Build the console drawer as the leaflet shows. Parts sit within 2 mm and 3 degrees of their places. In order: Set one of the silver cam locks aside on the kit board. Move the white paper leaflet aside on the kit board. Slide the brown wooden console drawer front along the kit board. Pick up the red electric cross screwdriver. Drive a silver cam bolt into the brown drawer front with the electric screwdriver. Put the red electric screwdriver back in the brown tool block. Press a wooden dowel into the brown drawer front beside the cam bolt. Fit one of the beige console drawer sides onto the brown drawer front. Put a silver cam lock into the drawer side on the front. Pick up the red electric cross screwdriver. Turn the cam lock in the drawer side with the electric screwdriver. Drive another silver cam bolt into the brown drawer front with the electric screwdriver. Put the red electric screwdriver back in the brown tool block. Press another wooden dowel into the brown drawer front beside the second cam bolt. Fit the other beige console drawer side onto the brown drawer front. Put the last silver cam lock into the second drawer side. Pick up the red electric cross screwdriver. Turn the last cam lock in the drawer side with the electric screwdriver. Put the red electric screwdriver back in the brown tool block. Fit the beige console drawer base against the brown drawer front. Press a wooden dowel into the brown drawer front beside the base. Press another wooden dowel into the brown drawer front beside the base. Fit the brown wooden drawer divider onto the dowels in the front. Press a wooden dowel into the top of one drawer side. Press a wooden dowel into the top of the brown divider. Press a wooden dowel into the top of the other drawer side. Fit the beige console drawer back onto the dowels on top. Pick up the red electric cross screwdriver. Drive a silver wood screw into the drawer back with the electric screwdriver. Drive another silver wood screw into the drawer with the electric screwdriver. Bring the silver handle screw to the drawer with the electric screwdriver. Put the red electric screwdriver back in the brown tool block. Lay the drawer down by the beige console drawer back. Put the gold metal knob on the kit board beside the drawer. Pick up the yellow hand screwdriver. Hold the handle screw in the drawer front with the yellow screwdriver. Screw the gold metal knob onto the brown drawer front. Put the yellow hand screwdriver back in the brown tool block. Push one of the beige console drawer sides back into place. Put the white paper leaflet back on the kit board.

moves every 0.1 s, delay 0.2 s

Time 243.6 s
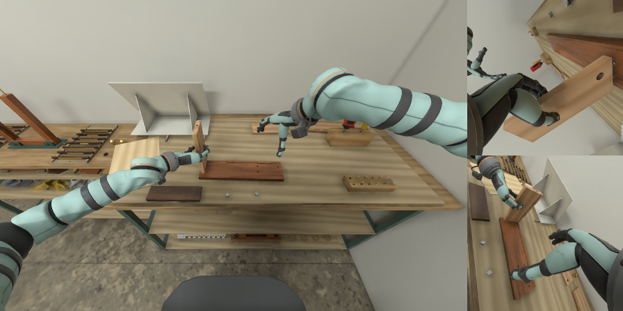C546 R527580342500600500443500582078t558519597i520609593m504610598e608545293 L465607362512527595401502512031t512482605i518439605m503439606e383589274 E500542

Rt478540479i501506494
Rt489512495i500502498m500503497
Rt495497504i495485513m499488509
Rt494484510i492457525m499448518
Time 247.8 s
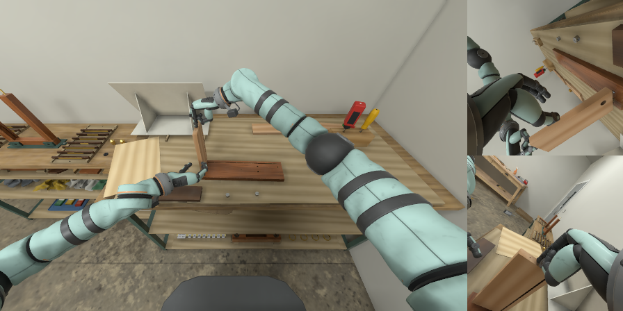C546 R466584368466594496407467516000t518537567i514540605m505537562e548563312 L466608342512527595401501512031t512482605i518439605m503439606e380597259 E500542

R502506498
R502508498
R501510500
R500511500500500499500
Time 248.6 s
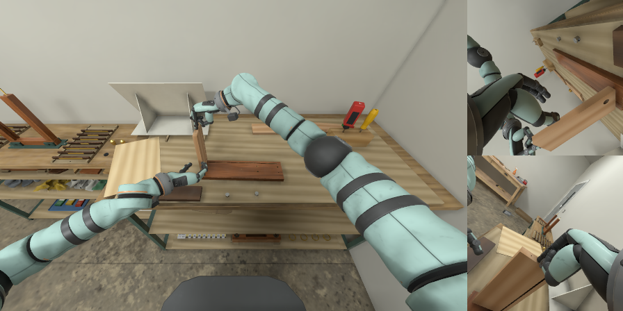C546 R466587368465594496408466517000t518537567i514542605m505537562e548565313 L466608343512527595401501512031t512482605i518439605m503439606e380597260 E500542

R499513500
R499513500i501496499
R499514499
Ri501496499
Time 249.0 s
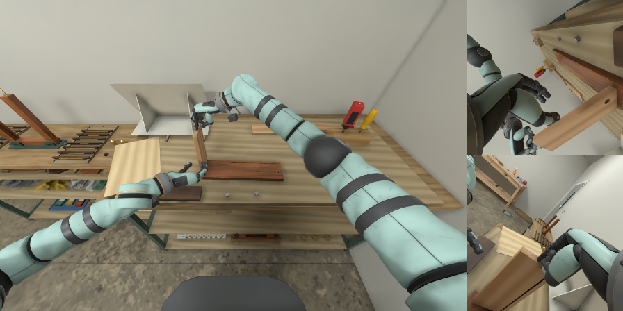C546 R466587369464593497408465517000t518537567i514543605m505537562e547566313 L466608343512527595401501512031t512482605i518439605m503439606e380597261 E500542

R499514500i501495498
R499515499
hold
Ri501495498
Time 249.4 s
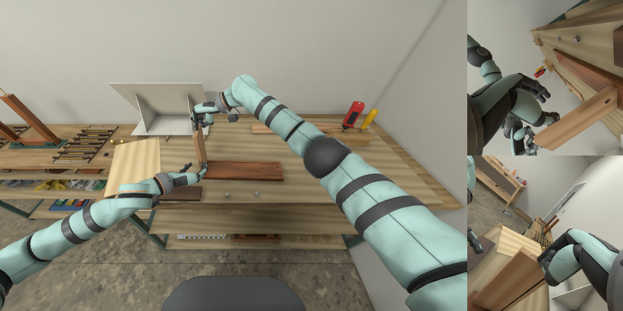C546 R466587369464593497408465517000t518537567i514543605m505537562e547566313 L466608343512527595401501512031t512482605i518439605m503439606e380597261 E500542

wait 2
Ri501493498
R499516500
hold
R499516499i501491497
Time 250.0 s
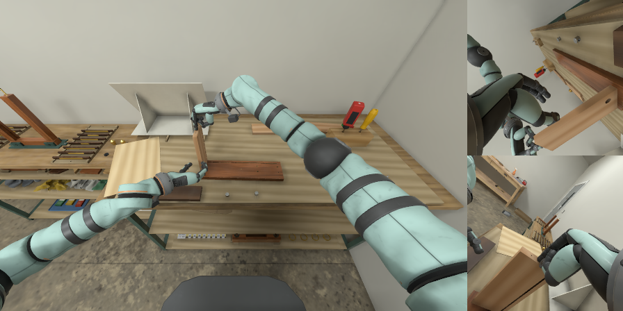C546 R466587369464593497408465517000t518537567i514543606m505537562e548566313 L466608343512527595401501512031t512482605i518439605m503439606e380597261 E500542

hold
R499517500i502491497
hold
hold
hold
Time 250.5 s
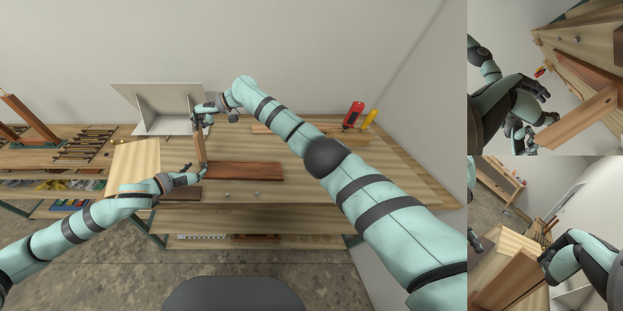C546 R466588369464593497408465517000t518537567i514542605m505537562e548566313 L466608343512527595401501512031t512482605i518439605m503439606e380597261 E500542

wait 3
R499517499
hold
R500518499
Ri500492497
hold
Ri501492496
R500518500
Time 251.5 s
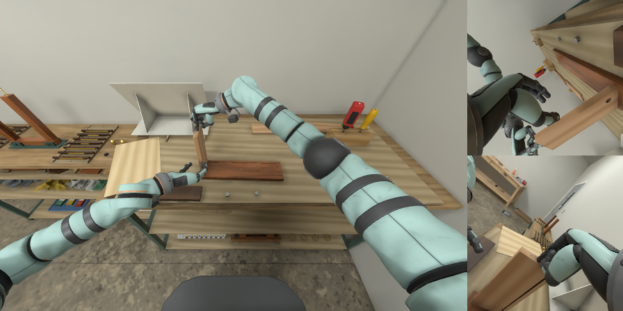C546 R466588369464593497408465517000t518537567i514541605m505537562e548566313 L466608343512527595401501512031t512482605i518439605m503439606e380597261 E500542

Ri501492496
Ri502489495
Ri502490496
hold
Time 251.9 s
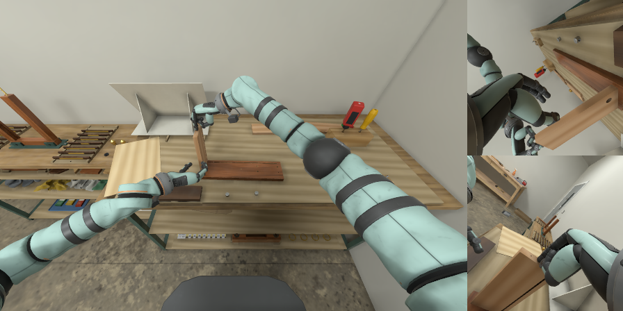C546 R466588369464593497408465516000t518537567i514542605m505537562e547566313 L466608343512527595401501512031t512482605i518439605m503439606e380597261 E500542

Ri502490496
Ri502489496
hold
Lt500503500i499496501m500504498
Lt500511501i498487502m500515489
Lt500521500i496478500m501523474
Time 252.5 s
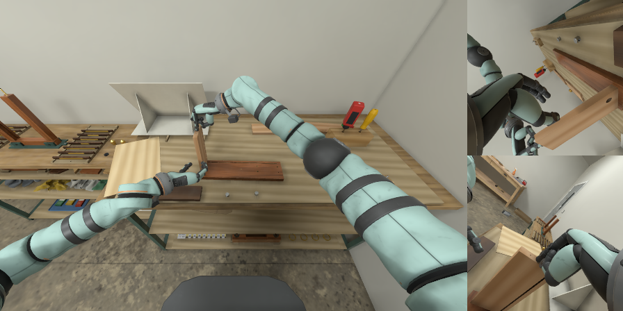C546 R466588369464593497408465517000t518537567i517540605m505537562e547566313 L466608343512527595401501512031t512482605i518439605m503439606e380597261 E500542

Ri499491496 Lt501524499i496477498m502520466
Lt501519498m501510471
Ri500491496 Lt500510498m501503484
R501518502i501492496 Li499497499m500501493
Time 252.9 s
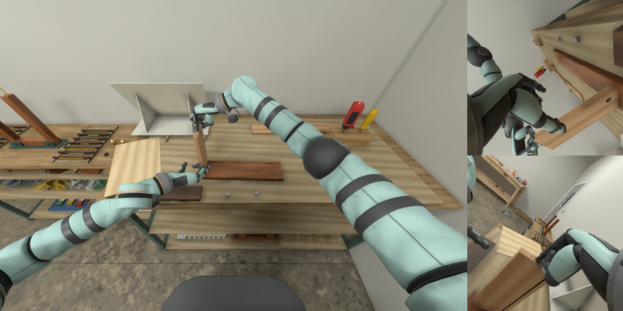C546 R466588369464593497408465516000t517537567i516539604m505537562e547566313 L466608343512527595401501512052t513504605i514416605m505463575e380597261 E500542

Lm500500496
Ri501493497 Lm500499497
Ri501493496
R502515502 L502500502498499499500t500497501i500504501
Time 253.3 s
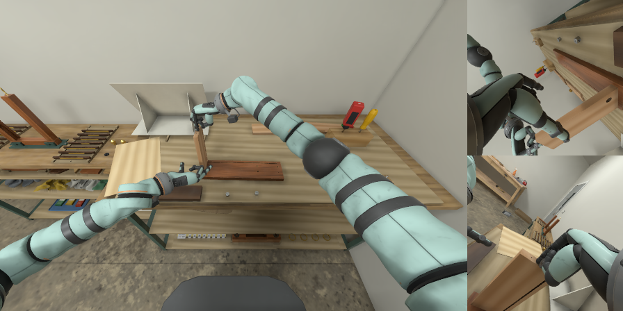C546 R466588369464593497408465516000t517537567i515537604m505537562e547566313 L466608343512527596401501512060t513510603i513411604m505464563e380597261 E500542

R502502503i501494497 L507499501494494497500t500492501i500509501
R505488503 L511498500490489496500t500489497i500511497
R513474501500501498500 L513497498488488495500t500488491i500513489
R524470496500503496500i499503501 L515496495488487495500t500489488i500512487
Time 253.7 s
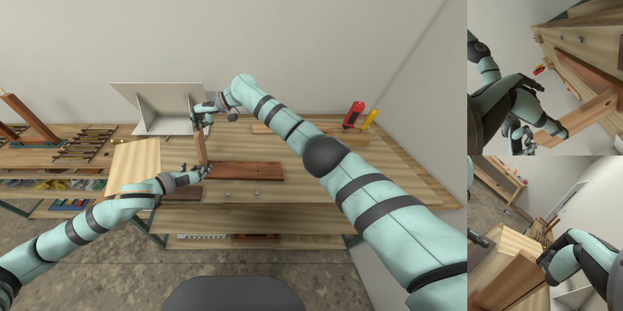C546 R467587368466594496407467516000t517537567i515534602m505537562e548565312 L468608342507533594400505506052t513505605i513418605m505463562e383600260 E500542

R538487493500504494500i499505503 L515496494488487495500t500490489i500510490
R548504494500505492500i499506503 L514498494488487495500t501488493i501510496
R551512496499506492500 L513501497488487495500t501489497i501509499
R552514498499506491500i499503501 L513503498488487495500t501493499i501505500
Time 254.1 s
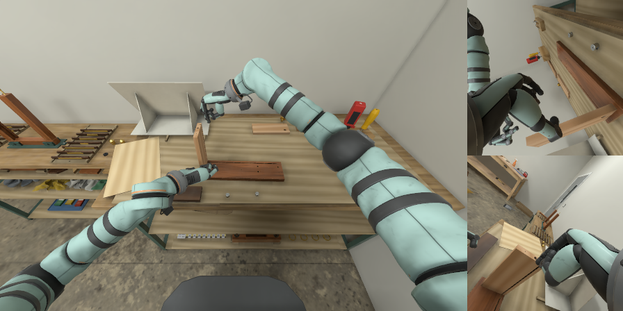C546 R479580367472596498406473521000t517537567i515536603m505537562e558562313 L473608340493550586402512485030t513490593i513433592m505463562e395611261 E500542

R551514498499506491500e539499492 L513504498488487495500i500504500
R551513497499506491500 L512505498487487495500t500500499i500502500
R551512496499505491500 L512507497487487495500
R549512496499505491500 L512508496488487495500t500498500
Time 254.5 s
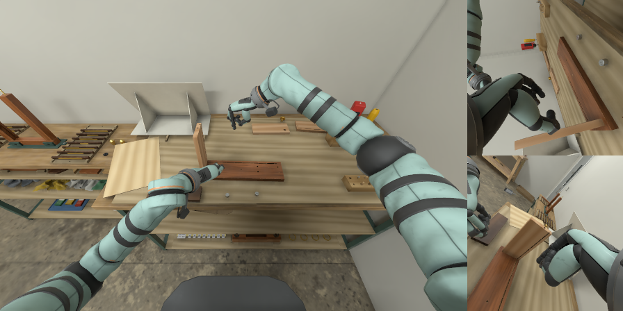C546 R504587366487599499406487532000t517537567i514540604m505537562e580563308 L478610339481568571409515461017t514482591i514441592m505463562e414620264 E500542

R546511496499506492500 L512511497488487495500t500498500i501503499
R541510497500505493500 L512513498488487495500t500501500i500500499e529504502
R531507498500503494500 L512516498488487495500t500499500i500499500e517499508
R520505498499502496500 L511518498488487495500e509496511
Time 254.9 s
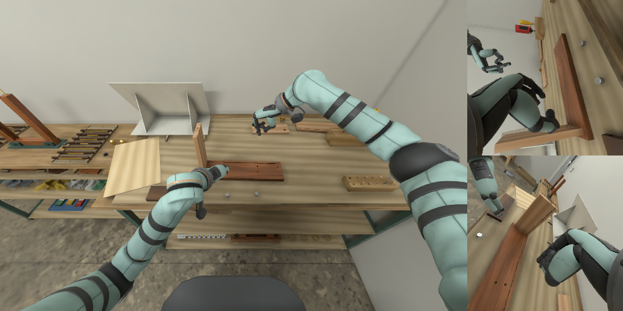C546 R525592365498600500408498539000t517537567i514540604m505537562e593563303 L483616338475582552420513441015t514481590i514443591m505463562e429624265 E500542

R508502499 L510519498488487495500e506495511
L509520498488488494500e505495511
L509522497488488494500e503495511
L508524497489489495500e499495511
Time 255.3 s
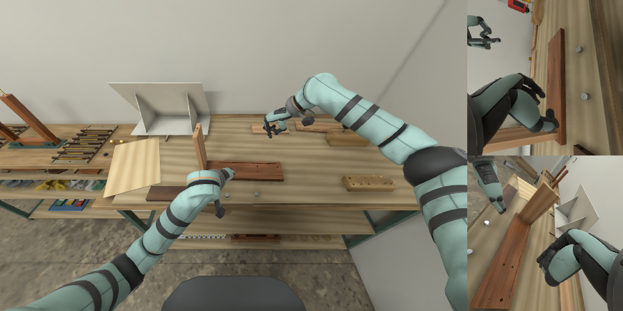C546 R531594365501600499409502541000t517537567i514540604m505537562e595563301 L487624337473590533432507427015t514480590i514441591m505463562e432622268 E500542

L505523499494494497500e491493510
L501520499498498499500e487494507
L499510499e491496504
Le497499502
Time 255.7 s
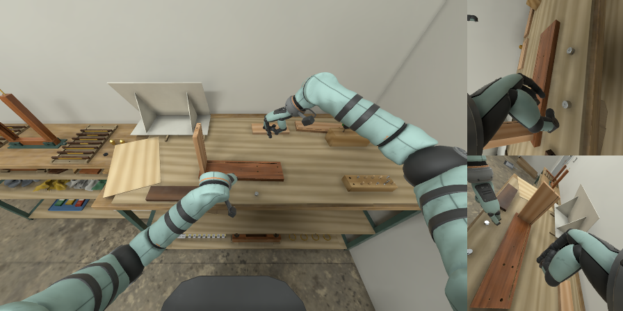C546 R531594365502600499409502541000t517537567i514540604m505537562e595563301 L491635336475595518443500418015t514480590i514441591m505463562e431620272 E500542

hold
L500499499
hold
hold
R498499499 L498499499
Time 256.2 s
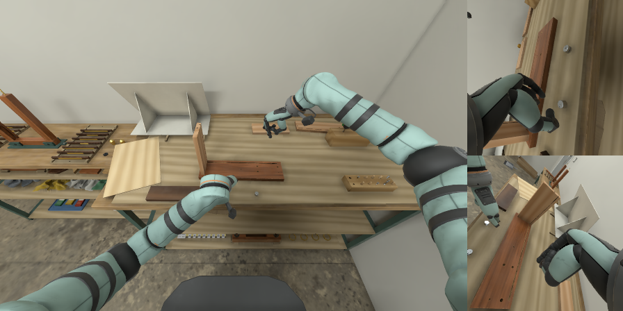C546 R531594365502600499409502541000t517537567i514540604m505537562e595563301 L491637336475595518443500418015t514480590i514441591m505463562e429619273 E500542

R497499499
hold
L499498499
hold
hold
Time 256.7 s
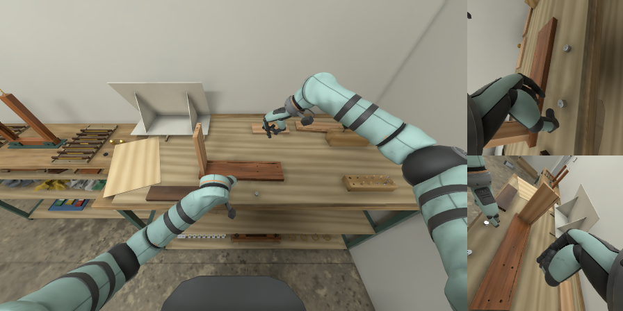C546 R530594365502600499409502541000t517537567i514540604m505537562e595563302 L490637336475595518443501418015t514480590i514441591m505463562e428619273 E500542

L500503498500493500500
L500508498499487500500e509502498
L500511498500488500500e504499502
L500512498500492500500e501499502
L499512499500496500500e499499501
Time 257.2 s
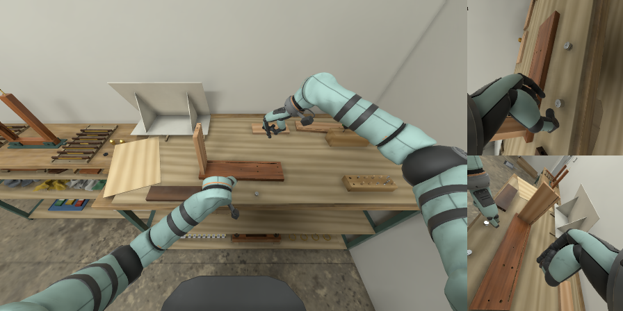C546 R530594365502600499409502541000t517537567i514540604m505537562e595563302 L490639335473595515451500413015t514480590i514441591m505463562e431620272 E500542

L499511499e497499501
L499507499
L499501499500500500500
hold
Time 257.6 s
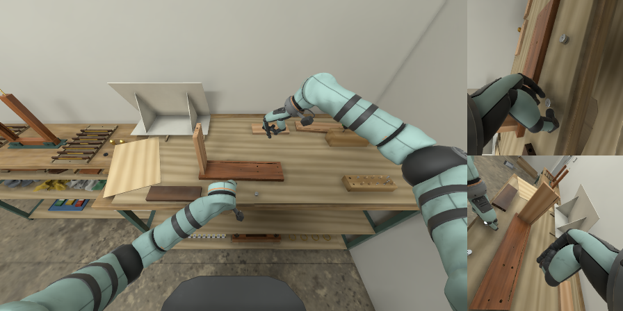C546 R530594365502600499409502541000t517537567i514540604m505537562e595563302 L490645335472595513458500409015t514480590i514441591m505463562e430620272 E500542

hold
Lt500498500i500503500
Lt501495500i501505500
hold
Li501505500
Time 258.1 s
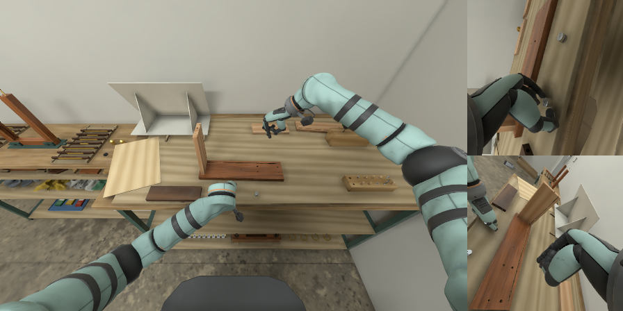C546 R530594365502600499409502541000t517537567i514540604m505537562e595563302 L490645335472595513458500409014t514479590i514442592m505463562e430620272 E500542

Li500505500
Lt500499500i500505500
Lt500498500i500505500
Lt500497500i501505500
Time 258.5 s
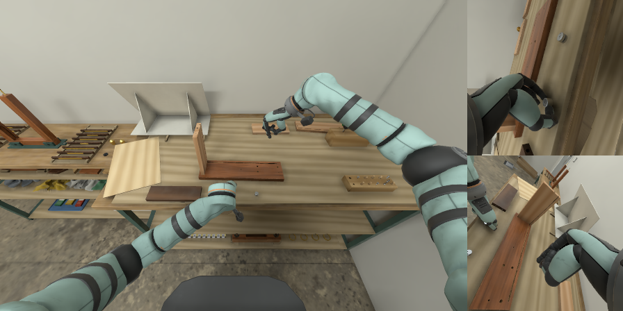C546 R530594365502600499409502541000t517537567i514540604m505537562e595563302 L490645335472595513458500409006t515475591i515448592m505463562e430620272 E500542

Lt500501499i500501499
Lt500498498i500502498m500500499
Lt501496497i501504497m500500497
Lt501494498
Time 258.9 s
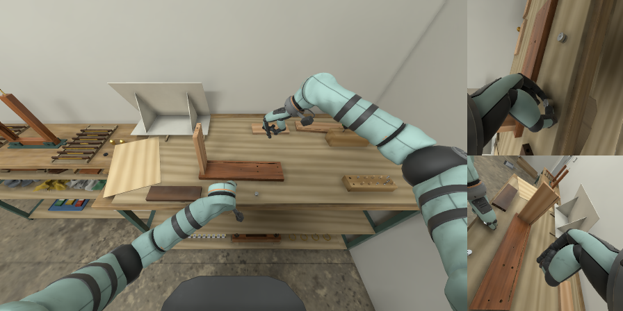C546 R530594365502600499409502541000t517537567i514540604m505537562e595563302 L490645335472595513458500409005t514475591i515451592m505463562e430620272 E500542

Li501506498m500500497
Lm500500497
Lt501494498
Li501506497m500500497
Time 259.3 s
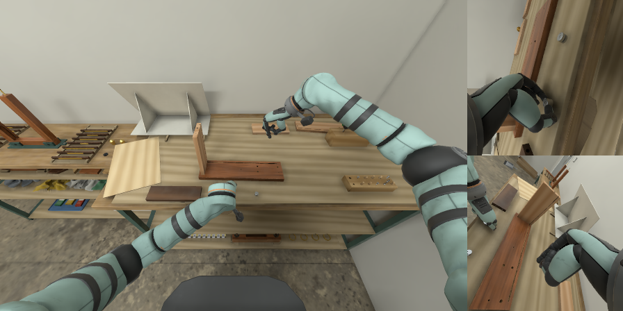C546 R530594365502600499409502541000t517537567i514540604m505537562e595563302 L490645335472595513458500409003t515473590i516452591m505463559e430620272 E500542

hold
L500497499
L500491499t500494498m500500498
L499483499
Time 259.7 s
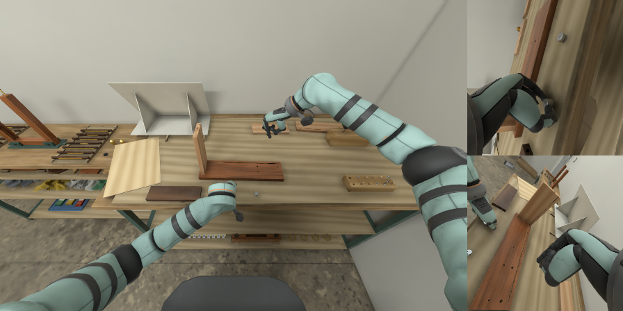C546 R530594365502600499409502541000t517537567i514540604m505537562e595563302 L490645335472595513458500409003t515473590i515452592m505463556e430620272 E500542

L498474499500500499500e499494510
L496469498499499497500m500499498e497492512
L491471496498498491500e493497502
L485478494497497486500e487503492
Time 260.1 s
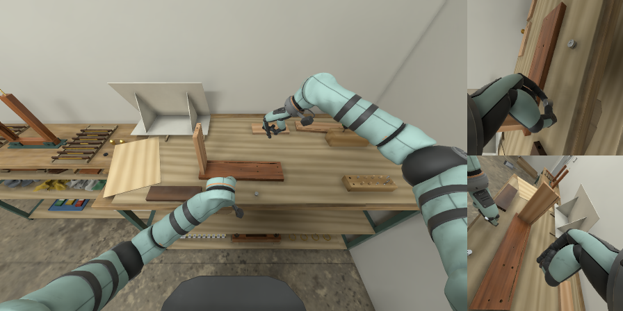C546 R530594365502600499409502541000t517537567i514540604m505537562e595563302 L490635335474596512458500409003t514473590i515452592m505463554e430618275 E500542

L481485493496496483500e482505487
L480489493495496482500
L481491493496496483500
L482492493496496483500
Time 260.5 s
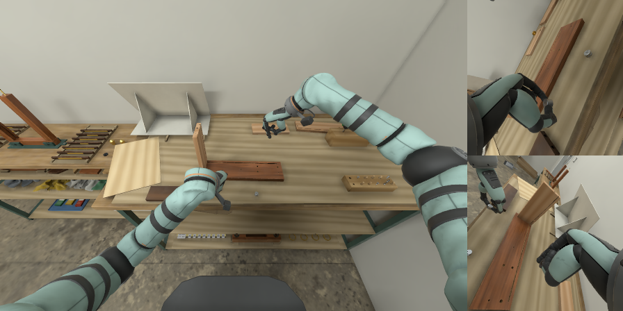C546 R530594365502600499409502541000t517537567i514540604m505537562e595563302 L484629333495600507463504407004t514473590i515452592m505462553e425620271 E500542

L481493495496496482500
L481494498496497482500
L482496501496497483500
L482498503496496483500
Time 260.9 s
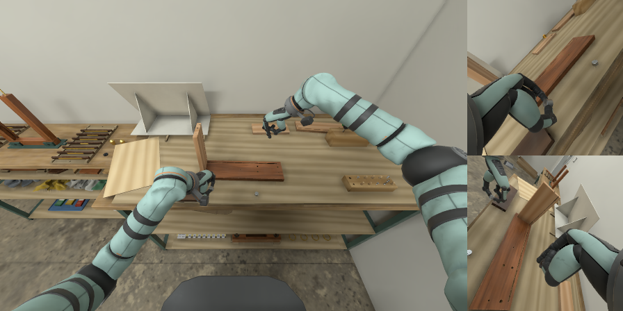C546 R530594365502600499409502541000t517537567i514540604m505537562e595563302 L477626330521598501470507405004t514473590i515452592m505462553e416622263 E500542

L481499507495496482500
L482500510496496482500
L482502513496496482500
L482504516496496482500
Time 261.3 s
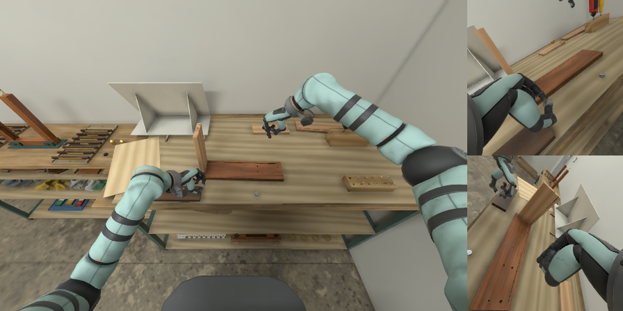C546 R530594365502600499409502541000t517537567i514540604m505537562e595563302 L470625333547588496477508403004t514473590i515452592m505462553e410622256 E500542

L482505519496496482500
L483506522496496483500e505501504
L483508525496496483500e508501509
L483509527496496482500e508499513
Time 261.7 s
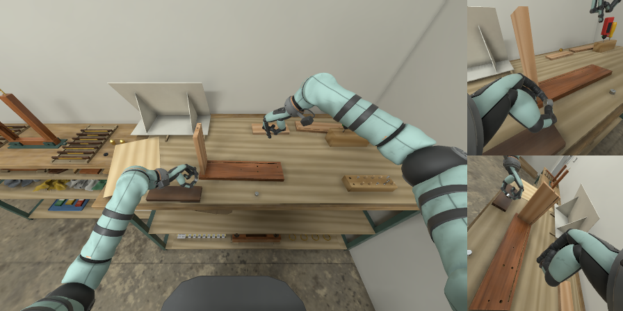C546 R530594365502600499409502541000t517537567i514540604m505537562e595563302 L463627341569572494485507401004t514473590i515452592m505462553e408622254 E500542

L483509527496496482500e509498516
L483509527496496483500e511497520
L486510527496496483500
L491511526497496484500
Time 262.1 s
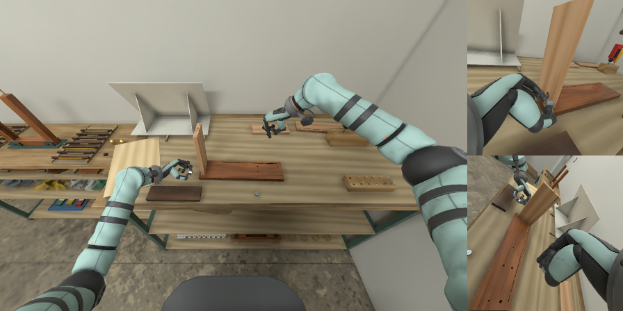C546 R530594365502600499409502541000t517537567i514540604m505537562e595563302 L456630353587550494491503400004t514473590i515452591m505462553e411621259 E500542

L504509517498497490500
L516507507499498496500
L520505501500499499500
L518504498500500500500
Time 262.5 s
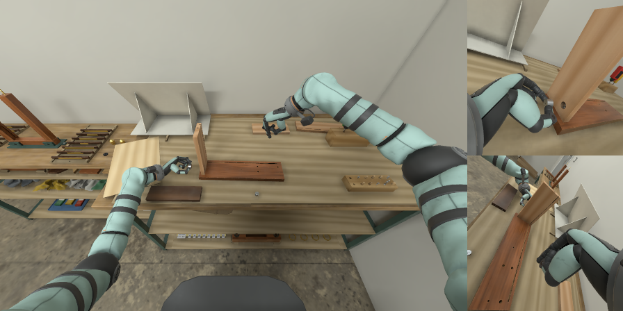C546 R530594365502600499409502541000t517537567i514540604m505537562e596563301 L455635363595531496496500400004t514473590i515452591m505462553e417619267 E500542

L511501498
hold
hold
hold
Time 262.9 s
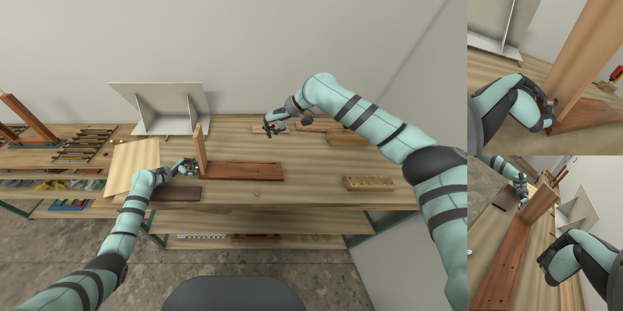C546 R530594365502600499409502541000t517537567i514540604m505537562e595563302 L460636363595531497497500400004t514473590i515452591m505462553e421621268 E500542

L503499499
L506499500
L505498500
hold
hold
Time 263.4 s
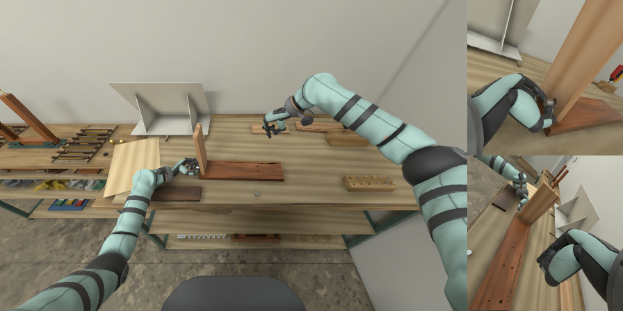C546 R530594365502600499409502541000t517537567i514540604m505537562e595563302 L462637363595531497497500400004t514473590i515452591m505462553e421621268 E500542

Lt502494498
hold
hold
L500499498
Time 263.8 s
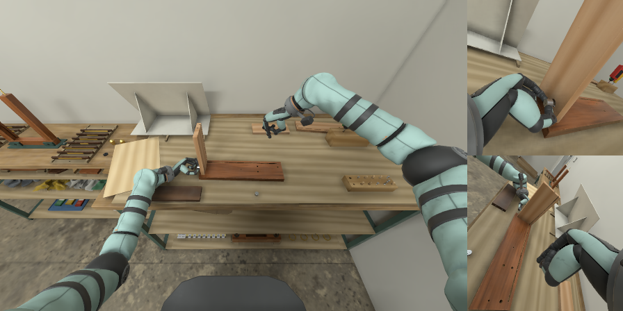C546 R530594365502600499409502541000t517537567i514540604m505537562e595563302 L462636363595531497497500400004t515473590i515452591m505462553e422621268 E500542

hold
hold
hold
L501498499
